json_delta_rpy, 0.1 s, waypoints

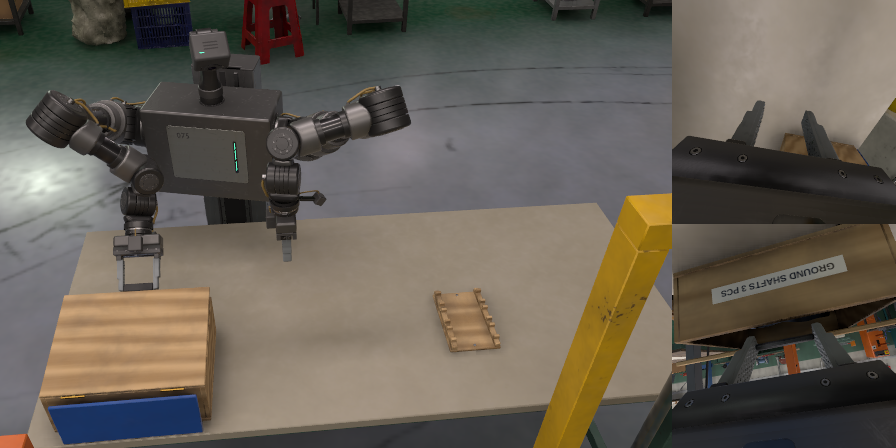R 518 -75 158, 76 18 -62, -23 97 0, 70. L 406 268 221, 1 0 -100, 97 23 1, 49. Base. Camera 1569 519 1259, -77 -9 -63, -12 99 1

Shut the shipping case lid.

{"right": {"position": {"x": -0.2, "y": -4.4, "z": -14.4}, "rotation": {"roll": 0.1, "pitch": 0.3, "yaw": 0.0}, "grip": 0.58}, "left": {"position": {"x": 0.8, "y": -1.8, "z": 0.1}, "rotation": {"roll": 0.1, "pitch": 0.0, "yaw": 0.0}}, "base": {"forward": 0.3, "left": 0.0, "turn_left": 0.1}}
